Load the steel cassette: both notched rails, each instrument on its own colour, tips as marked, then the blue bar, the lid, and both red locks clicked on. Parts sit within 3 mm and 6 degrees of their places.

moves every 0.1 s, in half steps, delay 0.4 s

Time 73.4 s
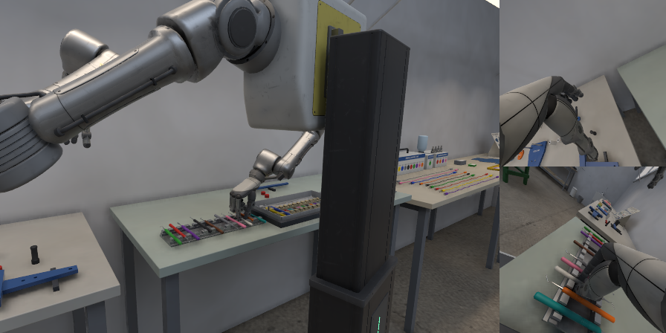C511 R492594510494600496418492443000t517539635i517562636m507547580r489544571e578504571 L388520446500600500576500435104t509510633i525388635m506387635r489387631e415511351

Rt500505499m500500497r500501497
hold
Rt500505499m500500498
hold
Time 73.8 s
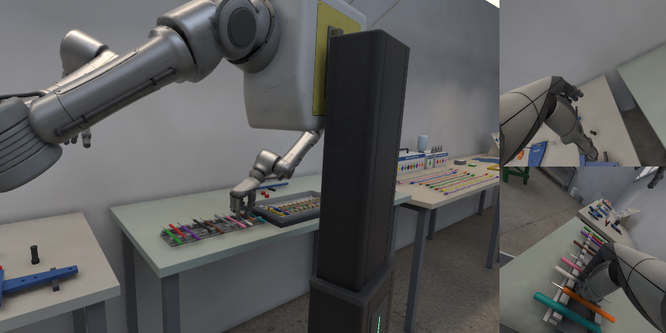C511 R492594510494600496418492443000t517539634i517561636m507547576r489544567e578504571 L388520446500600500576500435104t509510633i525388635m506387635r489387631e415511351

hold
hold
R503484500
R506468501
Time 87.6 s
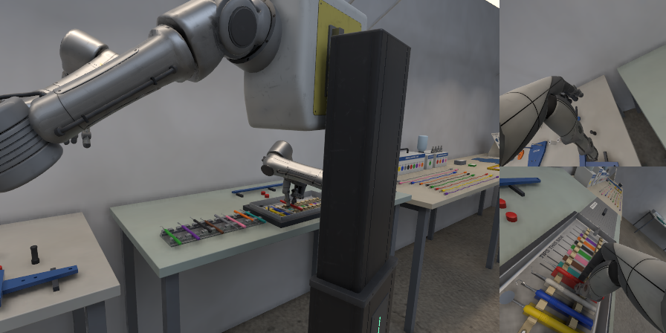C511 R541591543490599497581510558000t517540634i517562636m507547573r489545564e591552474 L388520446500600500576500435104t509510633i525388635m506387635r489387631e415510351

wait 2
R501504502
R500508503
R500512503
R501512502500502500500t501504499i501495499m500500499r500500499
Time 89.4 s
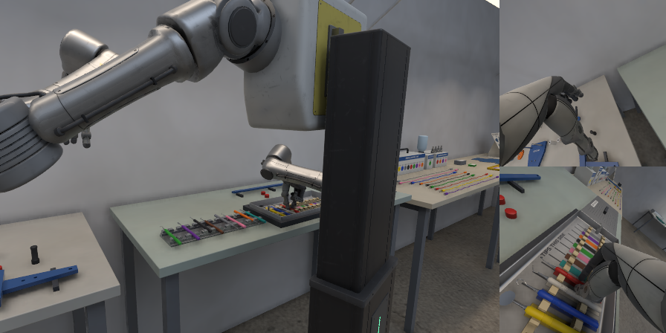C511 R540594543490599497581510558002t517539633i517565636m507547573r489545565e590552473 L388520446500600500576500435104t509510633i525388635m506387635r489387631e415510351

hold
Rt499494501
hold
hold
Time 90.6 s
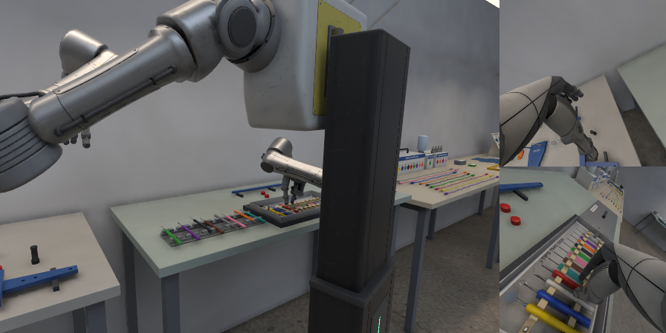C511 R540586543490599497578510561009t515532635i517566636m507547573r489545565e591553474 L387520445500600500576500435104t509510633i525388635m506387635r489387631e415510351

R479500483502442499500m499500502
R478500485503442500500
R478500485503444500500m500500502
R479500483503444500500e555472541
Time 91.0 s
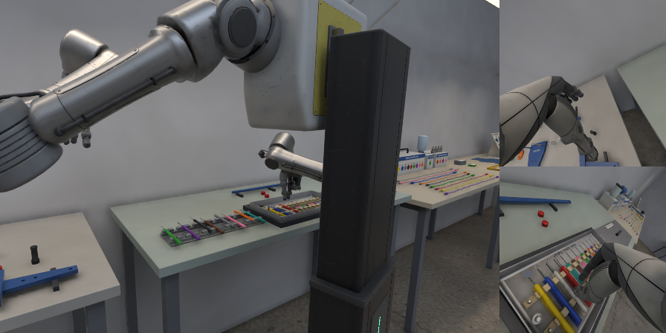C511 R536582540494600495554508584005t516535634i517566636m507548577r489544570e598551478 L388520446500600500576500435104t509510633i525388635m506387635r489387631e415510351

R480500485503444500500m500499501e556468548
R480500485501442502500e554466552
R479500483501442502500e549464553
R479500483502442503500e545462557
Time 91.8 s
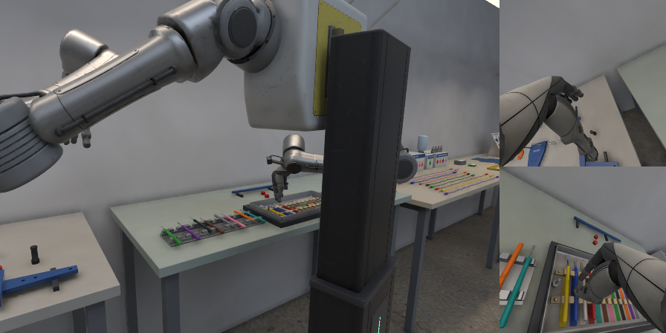C511 R526582533500600496476503597005t516536634i517566636m506547580r489544571e618540492 L388520446500600500576500435104t509510633i525388635m506387635r489387631e415511351

R480500485501442504500
R479500483501444504500e513454584
R479498483500444503500e504454586
R479498486500444503500e497452587
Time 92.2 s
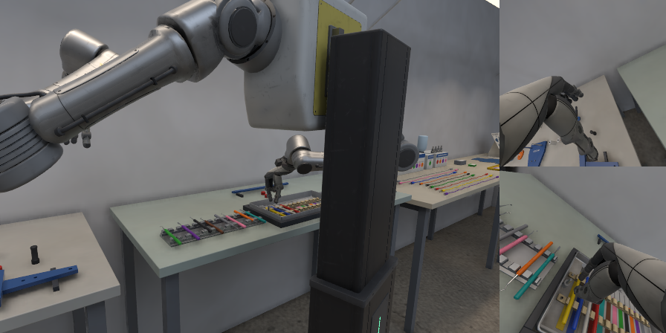C511 R521582530500600499439501579005t516536634i517566636m506547580r489544571e625533504 L388520446500600500576500435104t509510633i525388635m506387635r489387631e415511351

R479498486501442504500e490450587
R478500485501442504500
R478500485499442506500
R478498485498442504500
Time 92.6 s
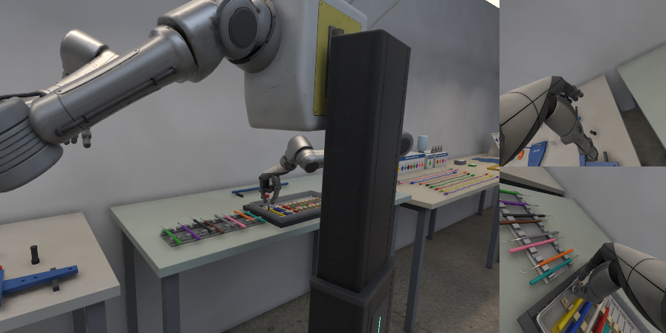C511 R517582527499600500413499549005t516536634i517566636m506547580r489544571e627524520 L388519446500600500576500435104t509510633i525388635m506387635r489387631e415511351

R479498486498442504500
R479498486498444504500
R477498487498444504500
R478498485498444504500
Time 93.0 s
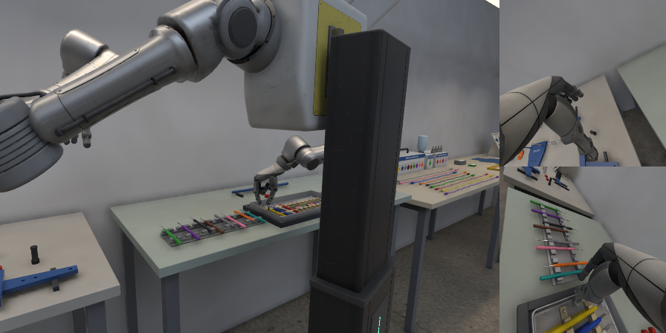C511 R512582523496600500401496510005t516536634i517566636m506547580r489544571e623515537 L388520446500600500576500435104t509510633i525388635m506387635r489387631e415511351

R479504486498446504500
R480512488497450502500
R487522493498466501500
R493526498498484501500
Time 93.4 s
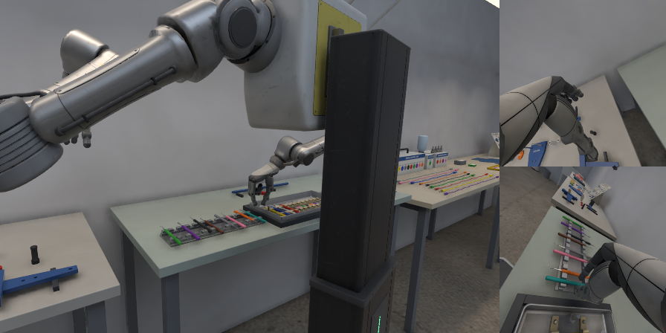C511 R507582520494600499405494470005t516536634i517566636m506547580r489544571e613505554 L388519446500600500576500435104t509510633i525388635m506387635r489387631e415511351

R500520497498494501500
R502508499
R502502499
hold
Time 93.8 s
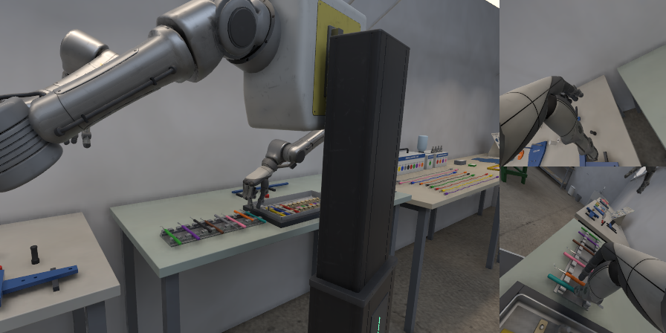C511 R504586518494600496418493444005t516536634i517566636m506547580r489544571e599498567 L387520446500600500576500435104t509510633i525388635m506387635r489387631e415511351

hold
hold
R503510500
R503524500
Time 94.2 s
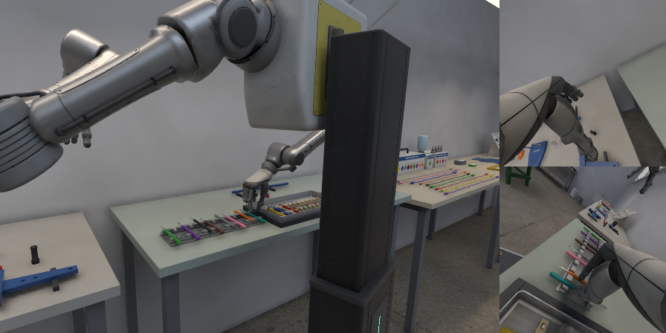C511 R504588518493600495419492443005t516536634i517566636m506547580r489544571e597499567 L388519446500600500576500435104t509510633i525388635m506387635r489387631e415510351

R504530499
R503528500
R502516499
hold
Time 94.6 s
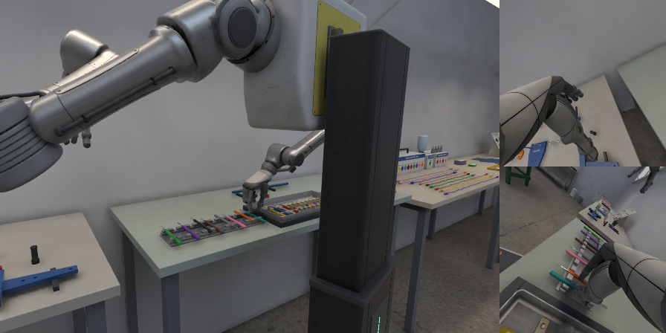C511 R504589518493600496419492443005t516536634i517566636m506547580r489544571e597499567 L388520446500600500576500435104t509510633i525388635m506387635r489387631e415511351

hold
Rt500501500i500497499
Rt500504500i500493499
Ri500494500
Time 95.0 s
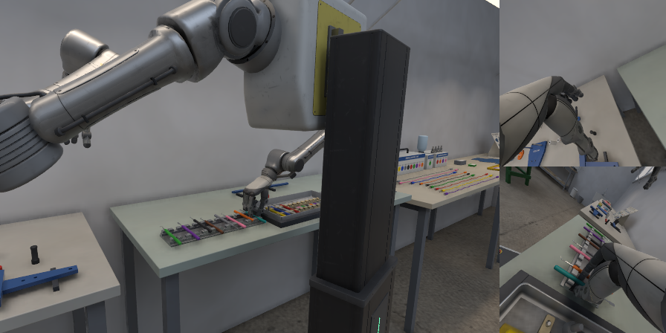C511 R504594518493600495419492443005t516536634i517566636m506547580r489544571e596502566 L388520446500600500576500435104t509510633i525388635m506387635r489387631e415511351

R502500499t500504500i500496500
Rt500501499i500498499
Rt500505498i501494497m500500498r500500498
Rt500505498m500500496r500500497
Rt500506499r500500497
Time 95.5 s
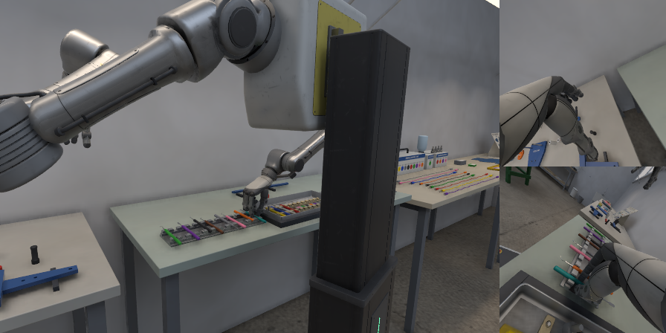C511 R504594518493600495419492443000t516538634i517562636m506547580r489544571e596502566 L388520446500600500576500435104t509510633i525388635m506387635r489387631e415511351

Rt500505499i501495499m500500497r500500497
Rt500505499m500500497r500500497
Rt500505499m500500497r500500497
R502496499
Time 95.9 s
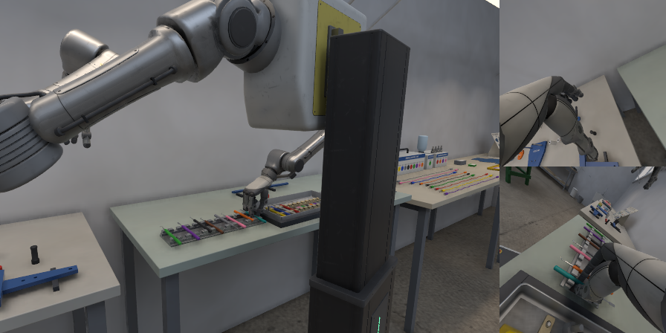C511 R504594518493600495418492443000t517538634i517561635m506547577r489544569e596502566 L388520446500600500576500435104t509510633i525388635m506387635r489387631e415511351

R502484499m500500498r500501498
R503470500
R509450505
R521438514499500498500
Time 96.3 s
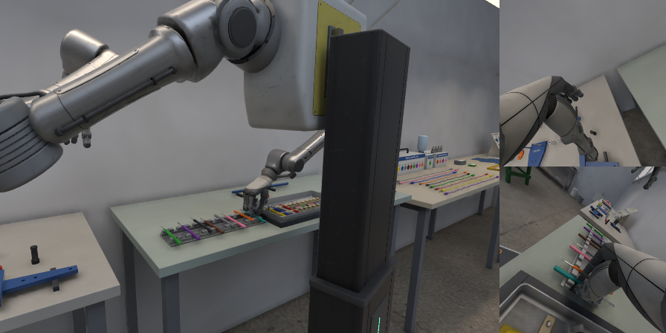C511 R504594518493600495418492443000t517539634i518561636m507547574r489544565e596502566 L388520446500600500576500435104t509510633i525388635m506387635r489387631e415511351

R546452530
R570476544
R585492556500502500500
R590496559
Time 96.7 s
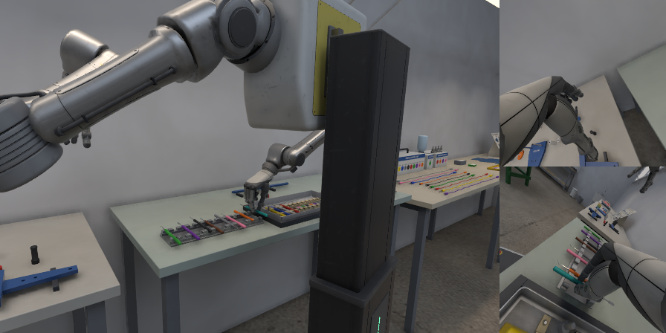C511 R505587519493600496418492443000t517538634i518561636m507547572r489545564e598498567 L388520446500600500576500435104t509510633i525388635m506387635r489387631e415511351

R590500559499502498500
R590500559
R587500559
R585504556499500498500
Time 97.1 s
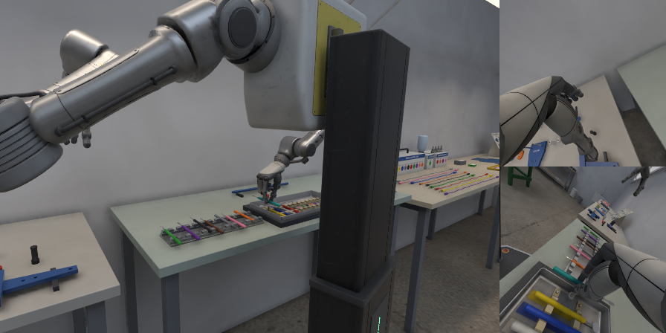C511 R519582529494600495418492443000t517538634i518561636m507547572r489545564e605482569 L388520446500600500576500435104t509510633i525388635m506387635r489387631e415511351

R567522544
R548540528
R527544512
R511534504
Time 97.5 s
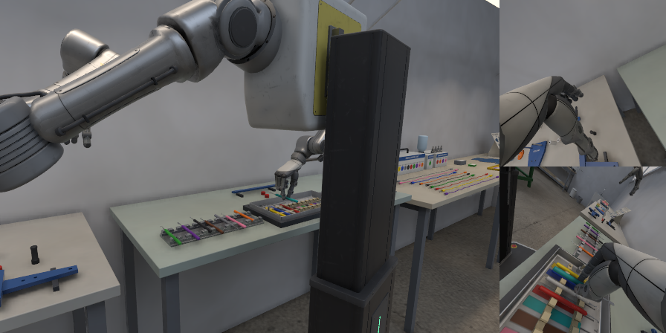C511 R537582542494600495417492444000t517538634i518561636m507547572r489545564e608464570 L388519446500600500576500435104t509510633i525388635m506387635r489387631e415511351

R502518499
R498506497
hold
R502500496500502500500
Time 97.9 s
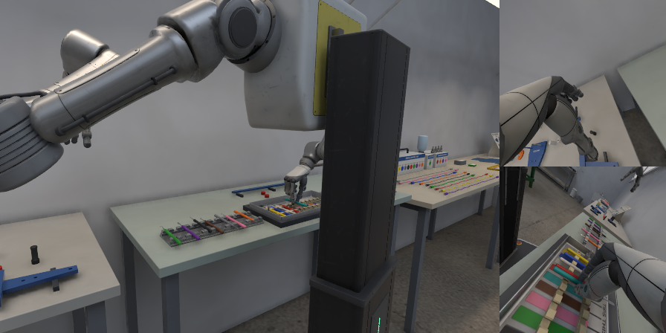C511 R546589547494600494417492444000t517538634i518561636m507547572r489545564e605462572 L388519446500600500576500435104t509510633i525388635m506387635r489387631e415511351

hold
hold
R500498500
hold
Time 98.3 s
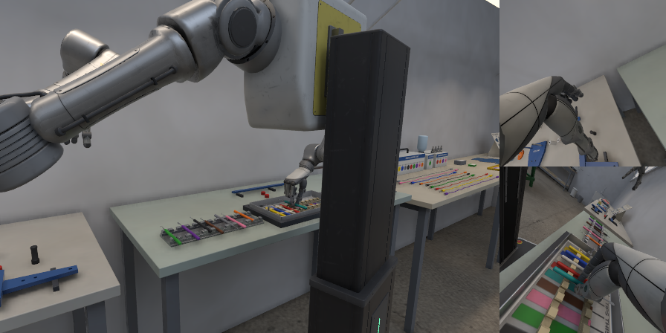C511 R545591547494600494418492444000t517538634i518561636m507547572r489545564e604464572 L388520446500600500576500435104t509510633i525388635m506387635r489387631e415511351

R499500498
R499506496504500502500
R499510496505502503500
R501510494
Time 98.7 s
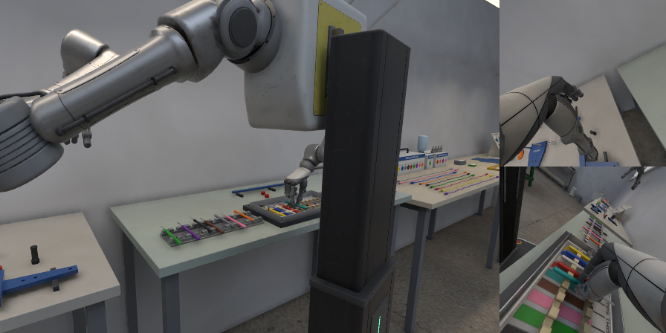C511 R546591547494600494417492445000t517538634i518561636m507547572r489545564e605465572 L388519446500600500576500435104t509510633i525388635m506387635r489387631e415511351

R500508497t500503499i500497499
Rt500501500i500499500
Rt500499500i500501500
Ri500501500
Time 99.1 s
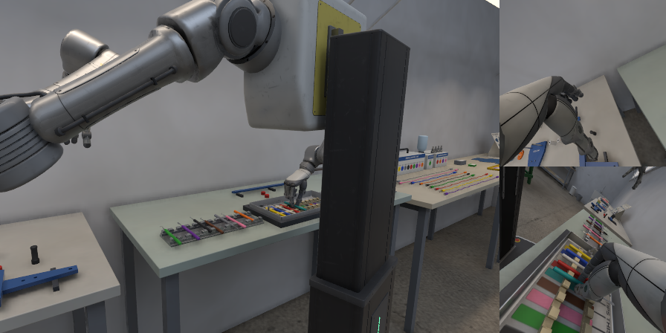C511 R545593547493600496417492445000t517538634i518561636m507547572r489545564e606466571 L388519446500600500576500435104t509510633i525388635m506387635r489387631e415511351

Rt500499500i500501500
Rt500499500i500502500
Rt500498500i500503500
Rm500500501r500500501
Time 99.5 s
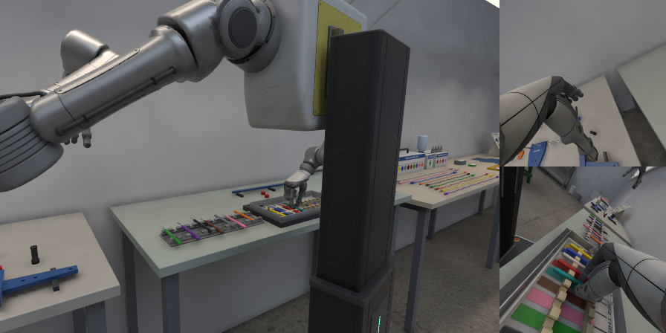C511 R545594547493600496417492445001t516537635i518562636m507547572r489545564e607468571 L388520446500600500576500435104t509510633i525388635m506387635r489387631e415511351

Rt500499500m500500502r500499503
Ri499502500m500500502
Ri499503500m500500502
R502498499
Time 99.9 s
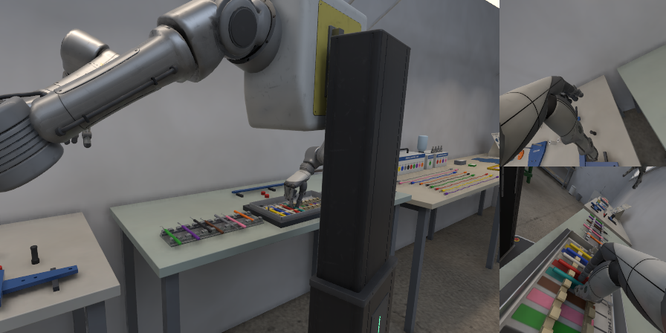C511 R545594547493600496417492445004t516536635i518563636m507547572r489545564e607468571 L388519446500600500576500435104t509510633i525388635m506387635r489387631e415511351

hold
hold
Ri499502501
hold
Ri499503501
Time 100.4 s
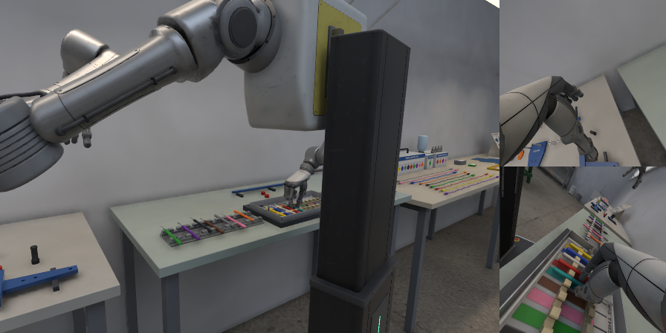C511 R545594547493600496417492445005t516535635i517565635m507547575r489544566e607468571 L388519446500600500576500435104t509510633i525388635m506387635r489387631e415511351

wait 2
R500484497
R499466496
R490448490i500501500m500500501
R473440478i500499500m500500502r500500503
R446456461t500501500m500500502r500500504
R425480444500498500500m500500502
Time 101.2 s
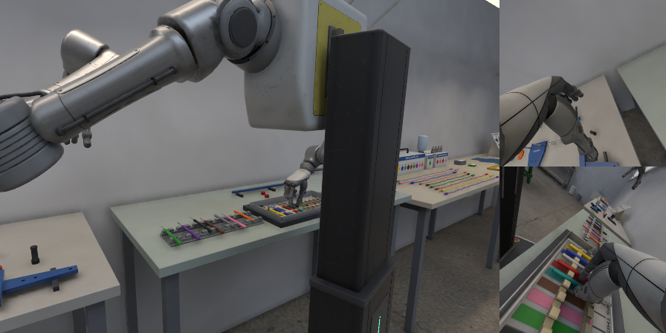C511 R545592547493600496417492445006t516535635i516567636m507547575r489544566e607467571 L388519446500600500576500435104t509510633i525388635m506387635r489387631e415511351

R414494436m500500502r500500502
R409496437m500500502
R409498437m500500502
R408498435
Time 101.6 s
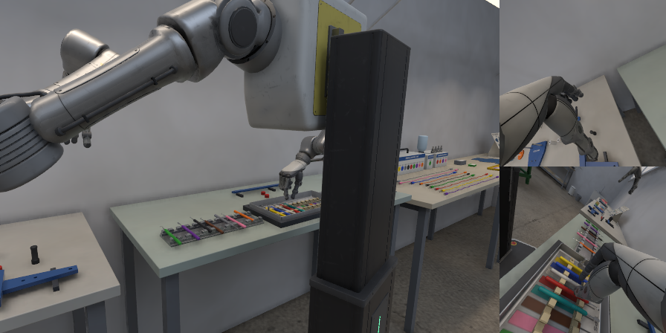C511 R538582542493600496417492445005t516535635i517566636m507547577r489544570e610461569 L388519446500600500576500435104t509510633i525388635m506387635r489387631e415510351

R408498435
R408498435500498500500
R411498435
R409498437
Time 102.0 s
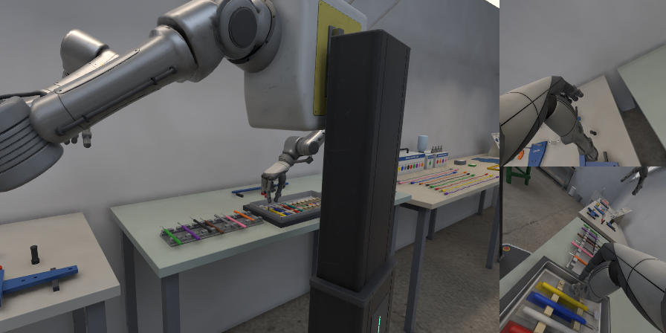C511 R519582529494600496417493444005t516536635i517566636m507547580r489544571e610480567 L388519446500600500576500435104t509510633i525388635m506387635r489387631e415511351

R411498435
R410498434
R411498435498498501500e404568484
R411500435
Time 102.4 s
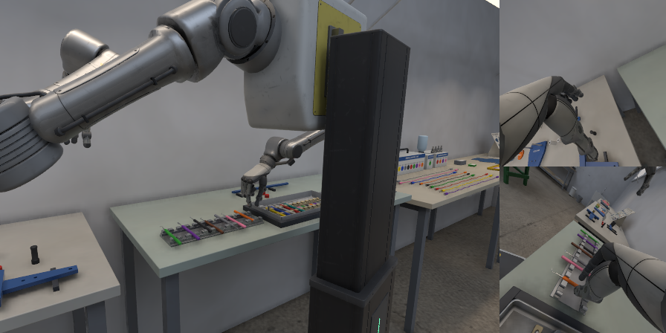C511 R500582515494600496418493444005t516536635i517566636m507547580r489544571e599500565 L388520446500600500576500435104t509510633i525388635m506387635r489387631e415511351

R416506442
R426514449
R456522466
R482526484
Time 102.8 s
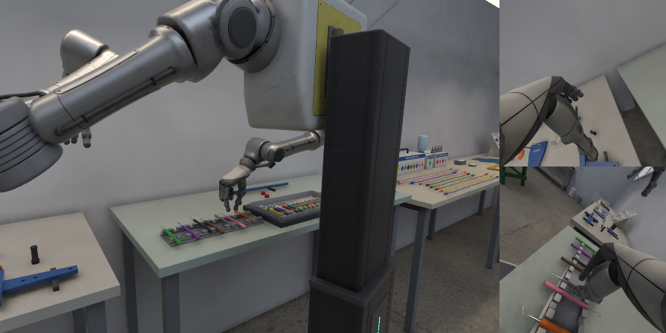C511 R481582502494600495418493443005t516536635i517566636m507547580r489544571e582517562 L388519446500600500576500435104t509510633i525388635m506387635r489387631e415511351

R499518496
R502508499
hold
hold
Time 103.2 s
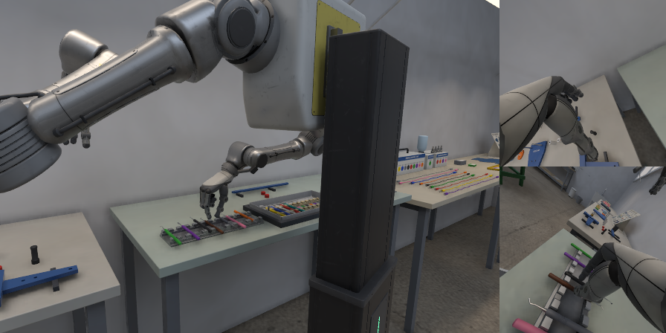C511 R468586493494600495418493443005t516536635i517566636m507547580r489544571e566527556 L387520445500600500576500435104t509510633i525388635m506387635r489387631e415510351

hold
R506512501
R510524503
R508530501
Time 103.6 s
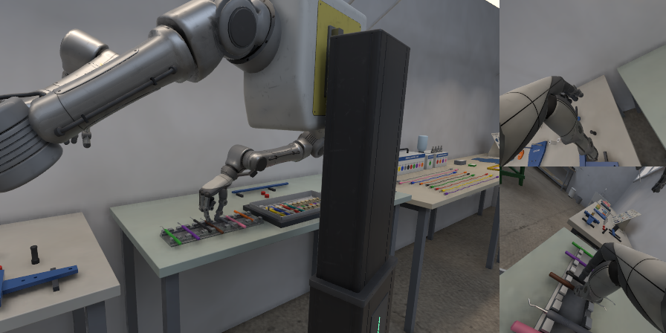C511 R468588493494600495418492443005t516536635i517566636m507547580r489544571e565529554 L388520446500600500576500435104t509510633i525388635m506387635r489387631e415511351

R504528502
R503518500
R503506500
hold
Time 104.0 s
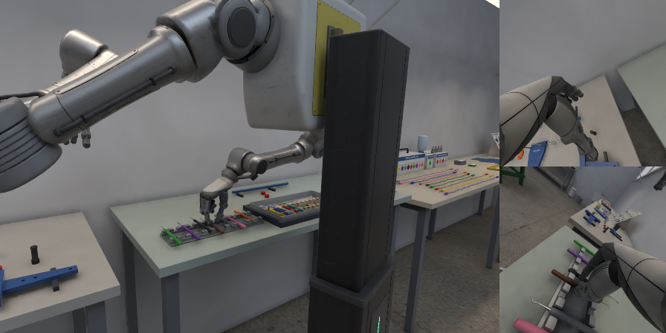C511 R469591493494600495418492443005t516536635i517566636m507547580r489544571e566529553 L388520445500600500576500435104t509510633i525388635m506387635r489387631e415511351

Rt501503500i501496500
Rt501506500i501493500
Ri501492500
Ri501493500
Rt500505498i501493497m500500499
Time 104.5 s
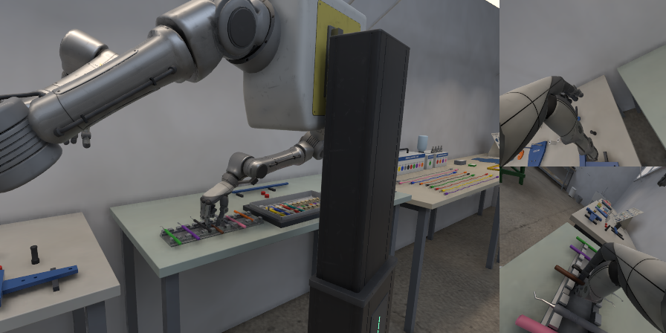C511 R469594493494600495418492443005t516536635i517566636m507547580r489544571e567531552 L388520446500600500576500435104t509510633i525388635m506387635r489387631e415511351

Rt501507497i501492496m500500497r500500497
Rt501508497i501493497m500500496
R503498500500498500500t501507498r500500497
Rm500500497r500500497
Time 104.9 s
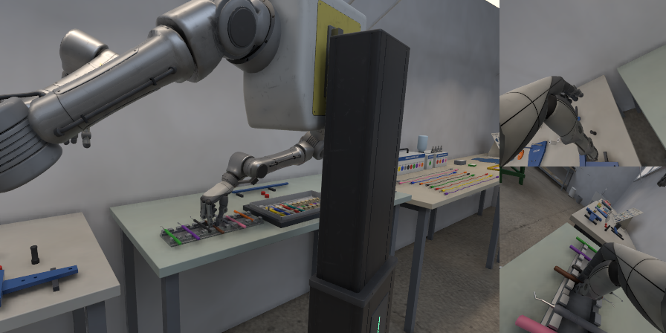C511 R469594493494600495418492443000t517539635i517562637m507547580r489544571e567531552 L388520446500600500576500435104t509510633i525388635m506387635r489387631e415511351

hold
Rt500506498m500500497r500501497
R502496499
R502484499
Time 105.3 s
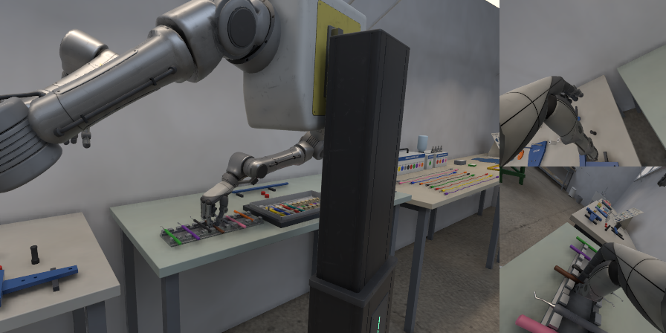C511 R469594493494600495419492443000t517539634i517561636m507547576r489544568e567530552 L388520446500600500576500435104t509510633i525388635m506387635r489387631e415511351

R504466502
R513446507
R526438517
R553454535
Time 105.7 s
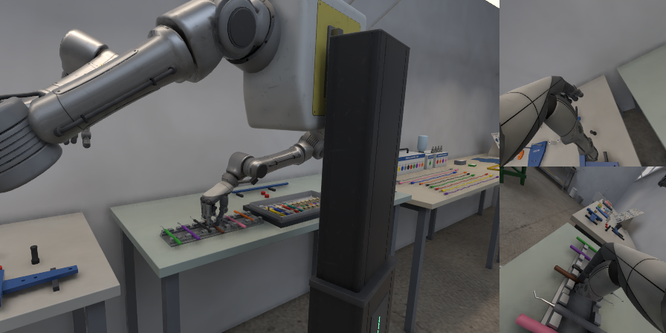C511 R469594493494600495419492442000t517539634i517561636m507548573r489545564e567530553 L388520446500600500576500435104t509510633i525388635m506387635r489387631e415511351

R578478551
R593494559499502498500
R595498562
R594500564
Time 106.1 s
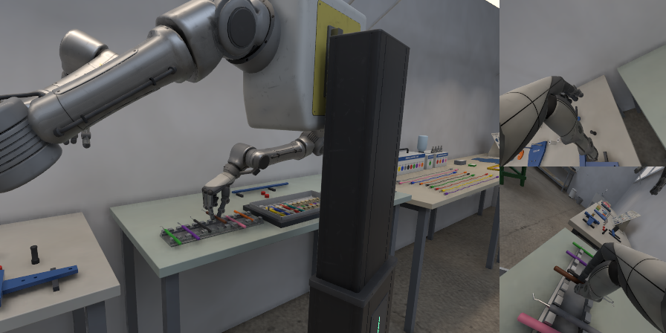C511 R471585495494600495419492442000t517539634i517561636m507547573r489545564e569526557 L387520445500600500576500435104t509510633i525388635m506387635r489387631e415511351

R592500562499500498500
R592500562
R594500561499500498500
R594500561499500498500
